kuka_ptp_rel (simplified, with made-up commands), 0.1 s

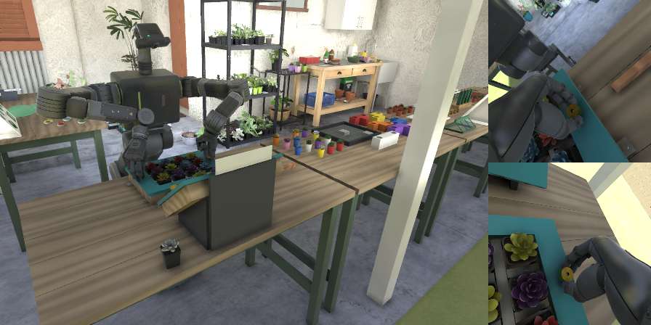R joints 108 42 -112 128 60 -98 131, 428 -208 73, 1 0 -100, 71 -70 0, 16, tips 9 31 123, 24 62 126, 7 62 125, -10 43 56, -22 42 51. L joints 102 19 -106 79 126 -102 -132, 429 102 75, 0 0 -100, 99 -17 0, 16, tips 20 -30 124, 24 -64 126, 5 -60 125, -10 -43 56, -22 -42 51. Torso joints 230. Base. Camera 1520 -558 627, -72 56 -41, 60 80 3

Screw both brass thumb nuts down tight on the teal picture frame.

R: PTP_REL {A1 0.02, A2 0.05, A3 -0.05, A4 -0.01, A5 -0.02, A6 0.07, A7 -0.04}
R: GRIP(1.4)
R: SET_thumb({thumb_x 1.8, thumb_y -0.6, thumb_z -0.2})
L: PTP_REL {A1 0.00, A2 -0.06, A3 -0.01, A4 -0.07, A5 0.01, A6 -0.02, A7 0.00}
L: GRIP(1.7)
